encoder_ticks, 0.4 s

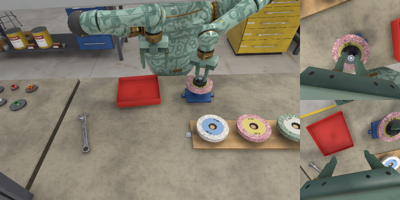R joints 131 48 -97 121 -101 115 -129, 382 -191 219, -1 0 -100, 29 96 0, 85. L joints 133 12 -117 108 140 -76 58, 410 22 120, 1 0 -100, -71 -71 -1, 28. Torso joints 296. Base. Camera 1036 -335 678, -70 12 -71, 22 97 -6
3544,2599,944,3426,903,3362,579,85,3562,2184,718,3273,3641,1178,2706,28,296,0,0,2048

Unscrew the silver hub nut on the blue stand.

3543,2599,944,3426,902,3361,579,85,3513,2204,769,3273,3615,1121,2484,28,296,0,0,2048
